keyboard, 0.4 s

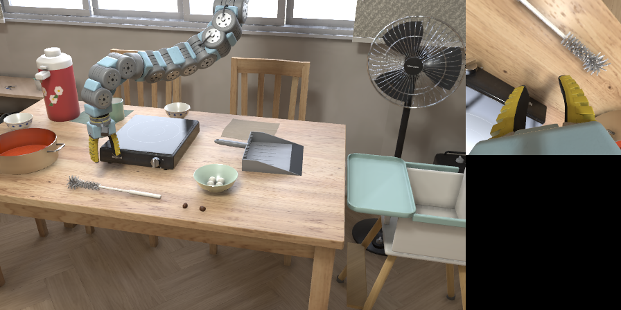R -439 740 1399, 0 100 0, -78 1 -63, 57. Base. Camera 819, 0 46 89, 100 0 0

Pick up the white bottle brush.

> d55 f25 s63 q20 x25
